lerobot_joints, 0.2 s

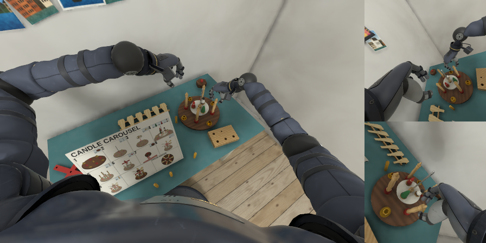R joints 49 20 -47 64 61 -58 -31, 656 -102 165, 5 -3 -100, 58 81 1, 30, tips 15 25 124, 24 69 125, 7 70 126, -9 40 65, -21 39 60. L joints 77 52 -74 126 47 -64 56, 520 100 397, 21 -15 -97, -88 40 -25, 30, tips 15 -24 125, 24 -69 126, 6 -69 126, -10 -40 66, -21 -39 59. Torso joints 816. Base. Camera 119 11 753, 52 8 -85, 15 -99 0
{"right_j1.pos": 49.1, "right_j2.pos": 20.1, "right_j3.pos": -47.4, "right_j4.pos": 64.2, "right_j5.pos": 60.8, "right_j6.pos": -57.9, "right_j7.pos": -31.5, "right_grip.pos": 31, "right_thumb_x.pos": 14.6, "right_thumb_y.pos": 24.5, "right_thumb_z.pos": 124.5, "right_index_x.pos": 23.5, "right_index_y.pos": 68.8, "right_index_z.pos": 125.2, "right_middle_x.pos": 6.7, "right_middle_y.pos": 69.7, "right_middle_z.pos": 125.7, "right_ring_x.pos": -9.5, "right_ring_y.pos": 40.5, "right_ring_z.pos": 65.5, "right_little_x.pos": -20.9, "right_little_y.pos": 39.3, "right_little_z.pos": 59.6, "left_j1.pos": 76.8, "left_j2.pos": 51.6, "left_j3.pos": -74.5, "left_j4.pos": 126.3, "left_j5.pos": 47.3, "left_j6.pos": -63.7, "left_j7.pos": 55.9, "left_grip.pos": 32, "left_thumb_x.pos": 15.1, "left_thumb_y.pos": -23.8, "left_thumb_z.pos": 125.0, "left_index_x.pos": 23.9, "left_index_y.pos": -69.3, "left_index_z.pos": 125.5, "left_middle_x.pos": 5.9, "left_middle_y.pos": -69.2, "left_middle_z.pos": 125.8, "left_ring_x.pos": -9.7, "left_ring_y.pos": -40.2, "left_ring_z.pos": 66.0, "left_little_x.pos": -21.0, "left_little_y.pos": -39.4, "left_little_z.pos": 59.3, "t1.pos": 815.9, "forward.pos": 0.0, "left.pos": 0.0, "turn_left.pos": 0.0}

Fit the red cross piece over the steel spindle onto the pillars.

{"right_j1.pos": 49.8, "right_j2.pos": 22.1, "right_j3.pos": -46.9, "right_j4.pos": 68.9, "right_j5.pos": 60.6, "right_j6.pos": -61.0, "right_j7.pos": -28.5, "right_grip.pos": 31, "right_thumb_x.pos": 14.8, "right_thumb_y.pos": 24.4, "right_thumb_z.pos": 124.5, "right_index_x.pos": 23.5, "right_index_y.pos": 68.9, "right_index_z.pos": 125.2, "right_middle_x.pos": 6.6, "right_middle_y.pos": 70.0, "right_middle_z.pos": 125.6, "right_ring_x.pos": -9.5, "right_ring_y.pos": 40.4, "right_ring_z.pos": 65.5, "right_little_x.pos": -20.7, "right_little_y.pos": 39.3, "right_little_z.pos": 59.7, "left_j1.pos": 76.8, "left_j2.pos": 51.6, "left_j3.pos": -74.5, "left_j4.pos": 126.3, "left_j5.pos": 47.3, "left_j6.pos": -63.7, "left_j7.pos": 55.9, "left_grip.pos": 32, "left_thumb_x.pos": 15.3, "left_thumb_y.pos": -23.0, "left_thumb_z.pos": 124.9, "left_index_x.pos": 23.9, "left_index_y.pos": -69.3, "left_index_z.pos": 125.5, "left_middle_x.pos": 5.9, "left_middle_y.pos": -69.3, "left_middle_z.pos": 125.8, "left_ring_x.pos": -9.8, "left_ring_y.pos": -40.4, "left_ring_z.pos": 65.6, "left_little_x.pos": -20.8, "left_little_y.pos": -39.4, "left_little_z.pos": 59.3, "t1.pos": 815.9, "forward.pos": 0.0, "left.pos": 0.0, "turn_left.pos": 0.0}
